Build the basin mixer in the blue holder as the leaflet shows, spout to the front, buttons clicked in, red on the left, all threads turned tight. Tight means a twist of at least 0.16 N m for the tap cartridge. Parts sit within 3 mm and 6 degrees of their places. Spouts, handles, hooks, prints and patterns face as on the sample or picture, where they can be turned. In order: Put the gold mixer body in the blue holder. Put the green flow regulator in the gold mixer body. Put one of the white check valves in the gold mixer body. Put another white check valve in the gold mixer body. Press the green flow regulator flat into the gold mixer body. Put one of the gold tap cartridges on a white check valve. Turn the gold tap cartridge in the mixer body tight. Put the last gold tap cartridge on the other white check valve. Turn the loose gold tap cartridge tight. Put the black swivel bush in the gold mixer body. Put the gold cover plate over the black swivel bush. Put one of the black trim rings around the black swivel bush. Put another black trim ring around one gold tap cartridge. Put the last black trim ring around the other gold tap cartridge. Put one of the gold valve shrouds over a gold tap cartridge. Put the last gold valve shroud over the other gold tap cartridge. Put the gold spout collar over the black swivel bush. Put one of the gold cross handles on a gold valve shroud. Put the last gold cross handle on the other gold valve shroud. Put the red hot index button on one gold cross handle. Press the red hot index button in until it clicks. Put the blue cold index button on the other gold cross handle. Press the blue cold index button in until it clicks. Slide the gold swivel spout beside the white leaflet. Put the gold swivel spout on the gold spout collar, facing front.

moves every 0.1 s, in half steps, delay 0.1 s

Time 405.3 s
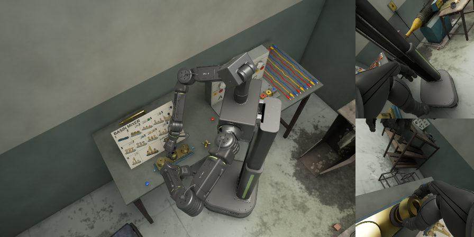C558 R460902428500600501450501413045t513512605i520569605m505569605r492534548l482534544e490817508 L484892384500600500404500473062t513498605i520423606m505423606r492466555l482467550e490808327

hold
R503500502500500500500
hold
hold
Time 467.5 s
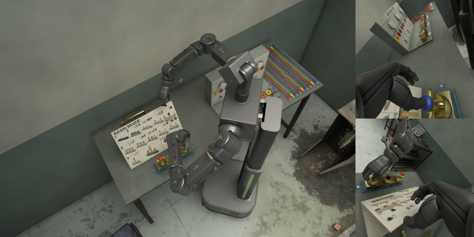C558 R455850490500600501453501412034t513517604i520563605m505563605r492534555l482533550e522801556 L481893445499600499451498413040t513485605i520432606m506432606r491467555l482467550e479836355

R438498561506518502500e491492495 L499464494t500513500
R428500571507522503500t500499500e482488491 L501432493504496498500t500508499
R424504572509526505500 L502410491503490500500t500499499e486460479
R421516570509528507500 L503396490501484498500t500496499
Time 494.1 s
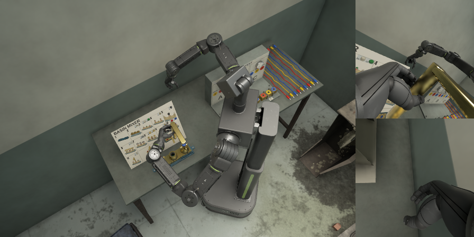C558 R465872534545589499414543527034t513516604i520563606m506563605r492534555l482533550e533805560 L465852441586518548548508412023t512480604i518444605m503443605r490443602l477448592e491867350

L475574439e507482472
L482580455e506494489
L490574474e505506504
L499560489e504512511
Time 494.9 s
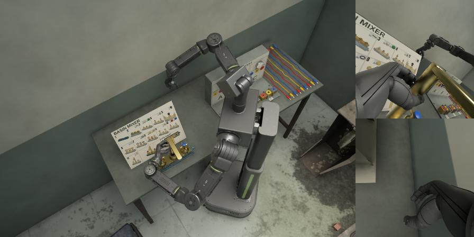C558 R465872534545589500414543527034t513516604i520563606m506563605r492534555l482533550e533805560 L459873428586517548547508412023t513479604i518444606m503443605r490443602l477448592e494865345

hold
hold
hold
L503496502
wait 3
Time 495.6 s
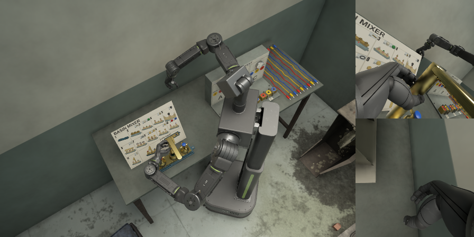C558 R465872534545589500414543527034t513516604i520563606m506563605r492534555l482533550e533805560 L459873428586518548547508412023t513479604i518444606m503443605r490443602l477448592e494865345

L503498500494498498500
L503502500490494497500
L503504502485490496500
L503504502487490497500
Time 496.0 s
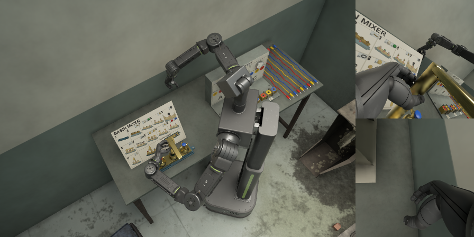C558 R465872534545589499414543527034t513516604i520563606m506563605r492534555l482533550e533805560 L459873429585518549549504413023t513479604i518444606m503443605r490443602l477448592e494865344

L504500501491492498500
hold
hold
L503498500498500499500
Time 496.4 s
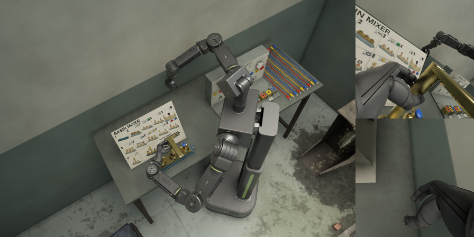C558 R465872534545589500414543527034t513516604i520563606m506563605r492534555l482533550e533805560 L460874429583520552553500415023t513479604i518444606m503443605r490443602l477448592e495863342

hold
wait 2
L503498500500498500500
L503500500499496502500t507466485i498519493
L503504500
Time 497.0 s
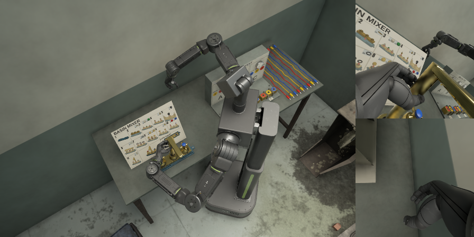C558 R465872534545589500414543527034t513516604i520563606m506563605r492534555l482533550e533805560 L460874429583520552553499415023t513479604i518444606m503443605r490443602l477448592e495863342

L503506500
L503510500
L503512500500500500500i501518494
L501498498
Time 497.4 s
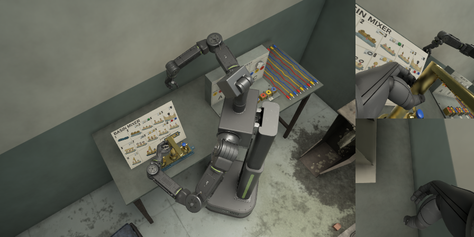C558 R465872534545589499414543527034t513516604i520563606m506563605r492534555l482533550e533805560 L460875429582520553554499416023t515479604i515444605m503443605r490444602l477448592e496864342

hold
Lt502467485i501519493
hold
hold
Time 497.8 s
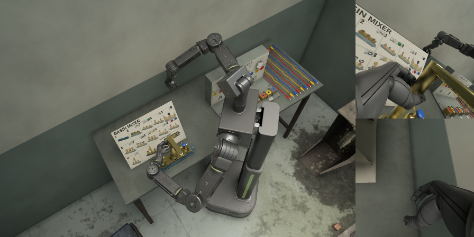C558 R465872534545589499414543527034t513516604i520563606m506563605r492534555l482533550e533805560 L459875429582520553554500416023t515479604i516444606m503443605r490444602l477448592e496864342

hold
L504496501
L503494500503506500500
L503492500506512502500t502467485
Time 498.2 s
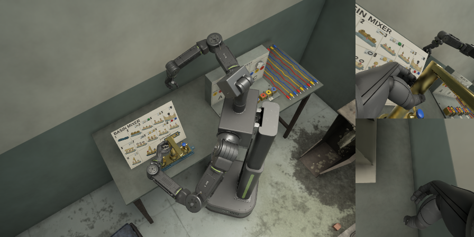C558 R465872534545589500414543527034t513516604i520563606m506563605r492534555l482533550e533805560 L460875429582520553554499416023t515479604i517444606m503443605r490444602l477448592e496864342

L503492500509520502500e473500524
L503496500509524505500e466494527
L503496500506518502500
L501496498503510502500
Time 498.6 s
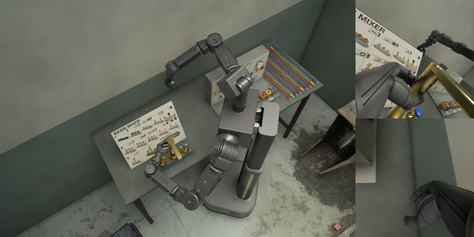C558 R465872534545589500414543527034t513516604i520563606m506563605r492534555l482533550e533805560 L460874429587519546546504411023t513479604i517444605m503443605r490443602l477448592e493864345

hold
hold
hold
L503498500497496498500
L503498500494492498500
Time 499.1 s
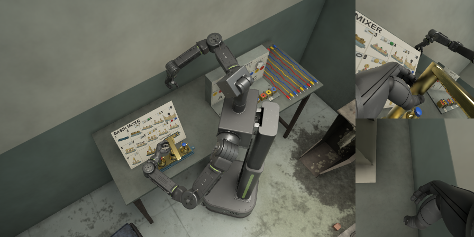C558 R465872534545589500414543527034t513516604i520563606m506563605r492534555l482533550e533805560 L460874429589520542542506409023t512479604i517444605m503443605r490443602l477448592e491863346

L503498500491488498500
L504498498491488498500
L503500500491488498500
L503500500494490498500
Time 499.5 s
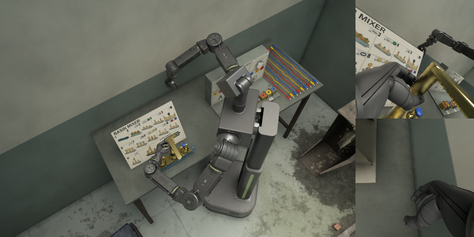C558 R465872534545589499414543527034t513516604i520563606m506563605r492534555l482533550e533805560 L460874429586520546547502412023t512479604i517444605m503443605r490443602l477448592e492863344

L503498500
hold
hold
hold
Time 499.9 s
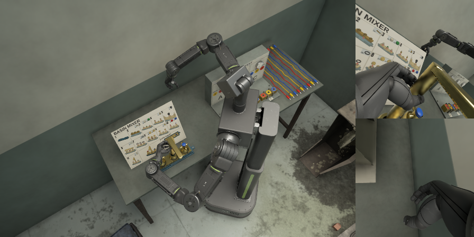C558 R465872534545589499414543527034t513516604i520563606m506563605r492534555l482533550e533805560 L460875429584521550551499414023t512479604i517444605m503443605r490443602l477448592e494862342

L503498500497498500500
L503498500494498501500
L501498498492496501500
L501498498492496501500
hold
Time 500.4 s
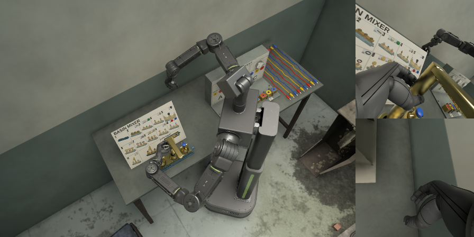C558 R465872534545589500414543527034t513516604i520563606m506563605r492534555l482533550e533805560 L460875429584522550552498415023t512479604i517444605m503443605r490443602l477448592e494861342

L501500498
L501502498
hold
L503502500t506466486
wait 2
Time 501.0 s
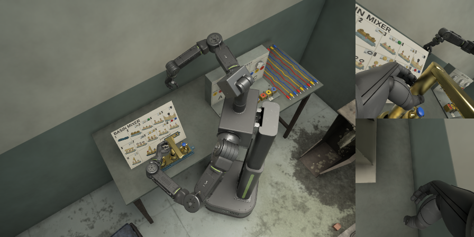C558 R465872534545589499414543527034t513516604i520563606m506563605r492534555l482533550e533805560 L460875429583523551553496415023t512479604i518445605m504443605r490442603l477448592e494861341

L501500498
L501496498
L501494498
L503494500
L503494500
hold
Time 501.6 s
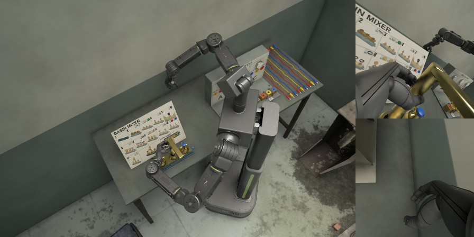C558 R465872534545589500414543527034t513516604i520563606m506563605r492534555l482533550e533805560 L459874429583523551553496415023t512480604i517445605m503443605r490442603l477448592e494861341

hold
Lt507466485
hold
L502496497
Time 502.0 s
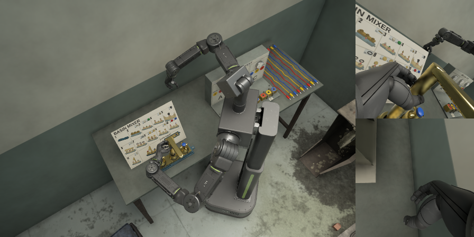C558 R465872534545589500414543527034t513516604i520563606m506563605r492534555l482533550e533805560 L460874429583523551553496415023t512480604i517445605m503443605r490443602l477448592e494861341

L502496494
hold
L504500495
L504502498
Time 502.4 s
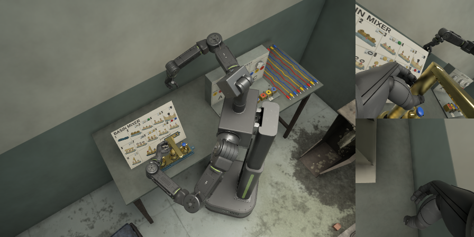C558 R465872534545589500414543527034t513516604i520563606m506563605r492534555l482533550e533805560 L460874429583523551553496415023t512480604i517444605m503443605r490443602l477448592e494860340

L503504500
L503506500
L503508500
hold
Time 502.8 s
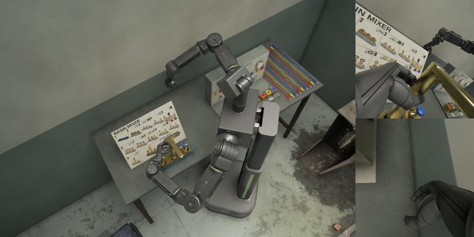C558 R465872534545589500414543527034t513516604i520563606m506563605r492534555l482533550e533805560 L460875428583523551553496415023t513480604i517444605m503443605r490443602l477448592e494861341

L501496498
hold
hold
hold
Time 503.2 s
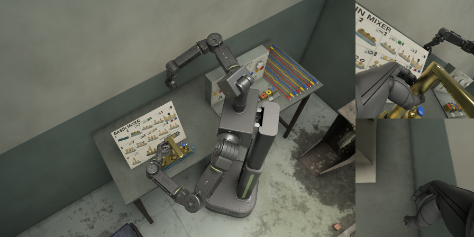C558 R465872535545589499414543527034t513516604i520563606m506563605r492534555l482533550e533805560 L460875429583523551553496415023t514479604i518444605m503443605r490443602l477448592e494861341

hold
hold
L504498501
L500498503
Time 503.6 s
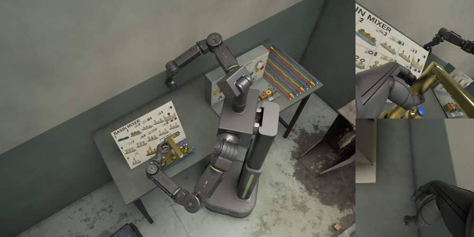C558 R465872534545589500414543527034t513516604i520563606m506563605r492534555l482533550e533805560 L460875429583523551553496415023t513479604i517444605m503443605r490443602l477448592e494861341

L501496506
L499496504
hold
hold
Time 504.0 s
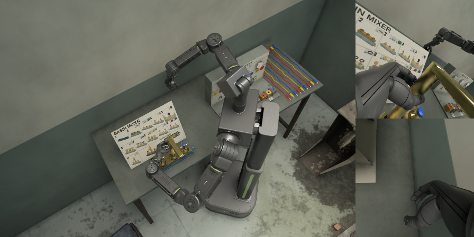C558 R465872534545589500414543527034t513516604i520563606m506563605r492534555l482533550e533805560 L459875429583523551553496415023t513479604i517444605m503443605r490443602l477448592e494861341

hold
L503498500
L503502500
L503504500
L503504500
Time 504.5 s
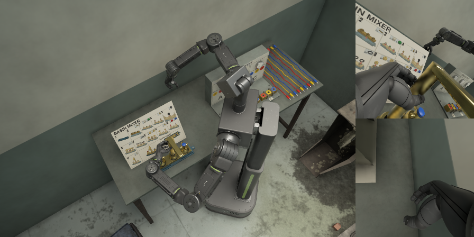C558 R465872534545589500414543527034t513516604i520563606m506563605r492534555l482533550e533805560 L459875429583523551553496415023t513479604i517444605m503443605r490443602l477448592e494861341

L503502500
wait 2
L503502500
L501506498t504466486m501511496r501506498
L502510497
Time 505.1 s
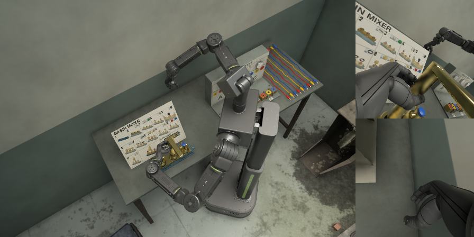C558 R465872534545589500414543527034t513516604i520563606m506563605r492534555l482533550e533805560 L459876430583523551553496415023t514479604i517444605m503443605r490443602l477448592e494861342

L502512497
L501496498
hold
L501496498
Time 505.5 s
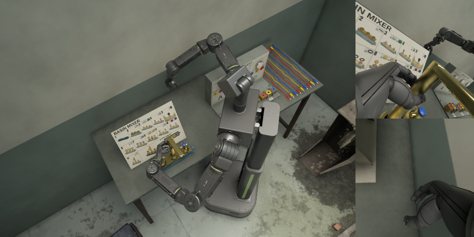C558 R465872535545589499414543527034t513516604i520563606m506563605r492534555l482533550e533805560 L459876430583523551553496415023t515479604i518444605m505443605r490444602l477448592e494862342

hold
hold
hold
Lt503463483i499519492m500512495r500505499
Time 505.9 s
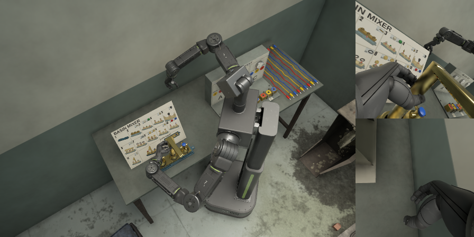C558 R465872534545589500414543527034t513516604i520563606m506563605r492534555l482533550e533805560 L459876429583523551553496415023t514480604i518444605m504443605r490444602l477448592e494862342

L503502500t504462481i499521492
L503506500t504461481
L503512500r501506498
L501516498
L501518498
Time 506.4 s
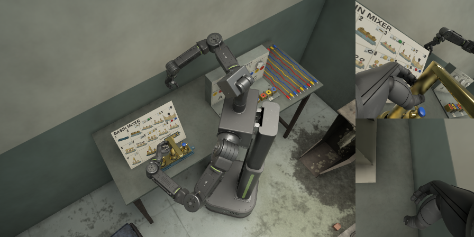C558 R465872534545589499414543527034t513516604i520563606m506563605r492534555l482533550e533805560 L459876430583523551553496415023t514479604i517444605m504443605r490443602l477448592e494862342

L501520498
L502520497
L504520498
L504518498
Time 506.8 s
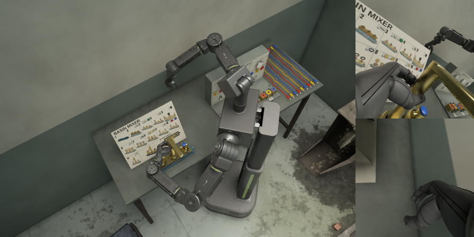C558 R465872535545589499414543527034t513516604i520563606m506563605r492534555l482533550e533805560 L459878430583523551553496415023t515479604i517444605m505443605r491444602l477448592e494863343

L504518498
L502518497
L502520497
L502520497t501462481r500505499
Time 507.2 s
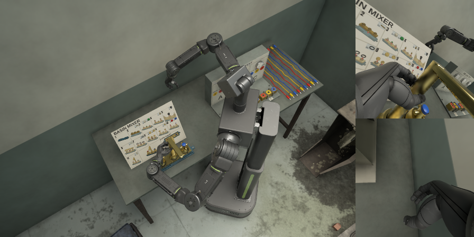C558 R465872535545589499414543527034t513516604i520563606m506563605r492534555l482533550e533805560 L459881430583523551553496415023t515479604i517444605m505443605r491444602l477448592e494864343

L502520497
L502518497
L501518498
hold
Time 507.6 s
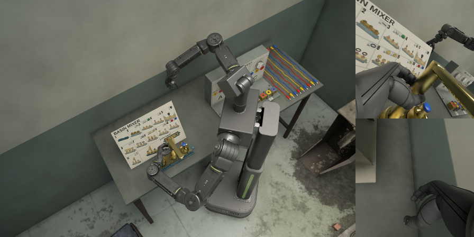C558 R465872534545589499414543527034t513516604i520563606m506563605r492534555l482533550e533805560 L459883430583523551553496415023t515479604i517444605m505443605r491443602l477448592e494864344

L501498498500500500500t503462481m499512496r499505499
L501494498498500499500
hold
hold
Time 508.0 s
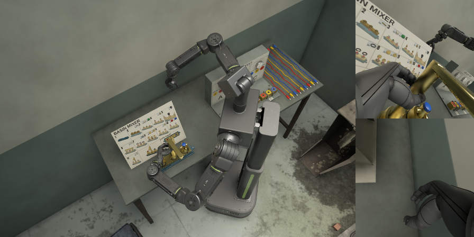C558 R465872534545589499414543527034t513516604i520563606m506563605r492534555l482533550e533805560 L459883430583523551553497415022t515479604i517444605m504443605r490443602l477448592e495865344

hold
hold
L503500500t504460480i500523491m500513495r501507498
L502502501498512499500t504459478i500524490
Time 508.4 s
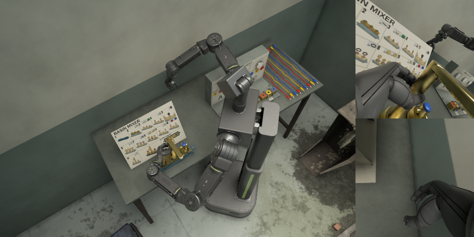C558 R465872534545589500414543527034t513516604i520563606m506563605r492534555l482533550e533805560 L459883429583523551553496415022t514479604i516444605m504443605r489443602l477448592e495864344

L502504504498526499500e461492530
L502506501498516499500
L501506498500490500500
L505508494500466500500
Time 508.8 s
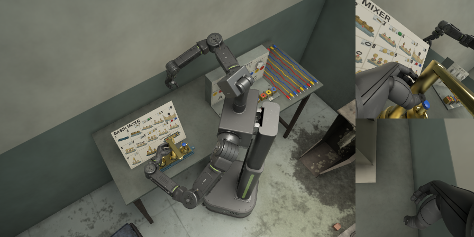C558 R465872534545589500414543527034t513516604i520563606m506563605r492534555l482533550e533805560 L459883430587523543545496411021t516479604i523446605m503444605r490444602l477448592e491864347

L506506492500456500500
L506506492498452499500
L503506493498452499500
L502508494498464499500t504459477i492523489m501513495r500506498
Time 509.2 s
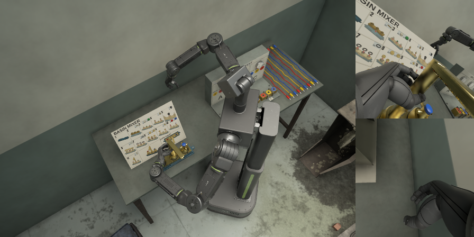C558 R466871534545589499414543527034t513516604i520563606m506563605r492534555l482533550e533805560 L460883429576523560563496422021t516479604i524446605m503444605r490443602l477448592e498863339

hold
hold
hold
L500504500498512499500
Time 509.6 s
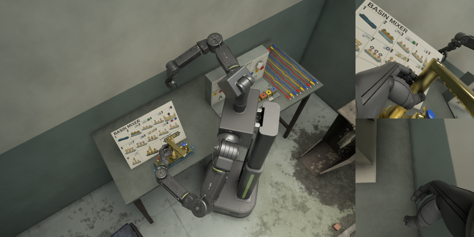C558 R466872535545589499414543527034t513516604i520563606m506563605r492534555l482533550e533805560 L459884429566524571574496432021t516478604i522446605m504443605r490443602l477448592e503861335

L499502502498528499500t503461479r500506499
L498500503498542499500
L499500504498544499500t503462480i496523490m500512495
L500500503498532499500
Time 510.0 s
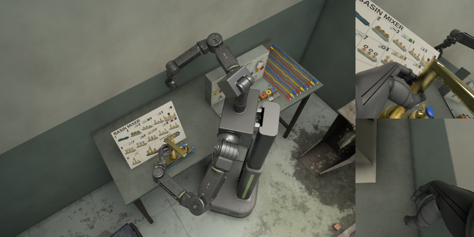C558 R465872534545589500414543527034t513516604i520563606m506563605r492534555l482533550e533805560 L459884429573524564567496426020t517478604i521446605m504443605r490443602l477448592e499863339

L502502501498518499500i498520491
Lt503464481i503518493r501507498l501503499
L502502497
Lt502465482i500519492l500502500
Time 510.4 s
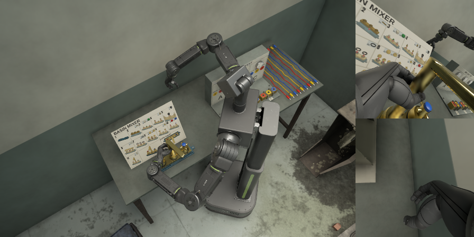C558 R465872535545589499414543527034t513516604i520563606m506563605r492534555l482533550e533805560 L459884430583524550553496415018t517477603i517446605m504444605r490443602l477448592e494864343

hold
L505502497500500500500
L507504495502500501500
L511506493503500505500
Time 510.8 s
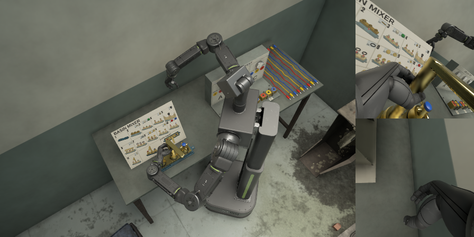C558 R465872534545589499414543527034t513516604i520563606m506563605r492534555l482533550e533805560 L459884430583524550552497415018t517476603i517447605m504444605r490443602l477448592e494864343

L511508493503502505500
L509506495502514504500
L504506498500526500500e466498529
L500506500498526499500t500466483
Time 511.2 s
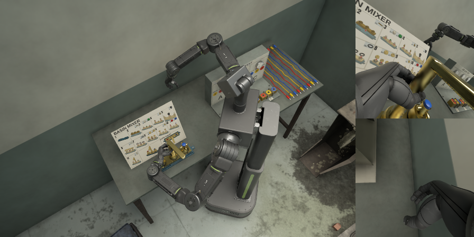C558 R465871534545589499414543527034t513516604i520563606m506563605r492534555l482533550e533805560 L461884429584526548549501413017t518476603i517447605m504444605r490443602l477448592e494864343

L500504500
hold
hold
L502498497500500500500
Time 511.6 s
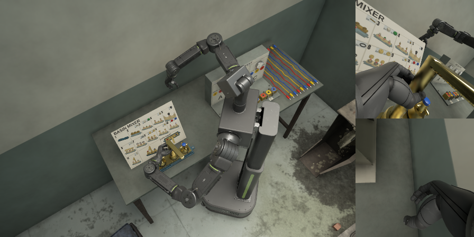C558 R465872535545589499414543527034t513516604i520563606m506563605r492534555l482533550e533805560 L460884429588526540541501409017t518475603i517447604m504444604r490443602l477448592e490863347

L501498498
Lt498467484
hold
L501498498500500500500
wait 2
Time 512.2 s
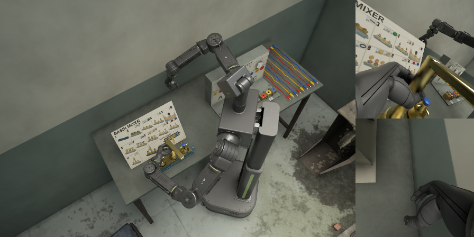C558 R465872534545589499414543527034t513516604i520563606m506563605r492534555l482533550e533805560 L460884429588527540541502409016t517475603i517448604m504444604r490443602l476448592e490863347

hold
Lt499469485i500516493m500511496l502501500
L503500500t498484495i500508498m500505499r500503499l501500500
Lt500501500i499500500m500500501r500499500l499500500
Li499499500m500499500l500499500
Lt500501500i500498500m500498500r500498500l500498500
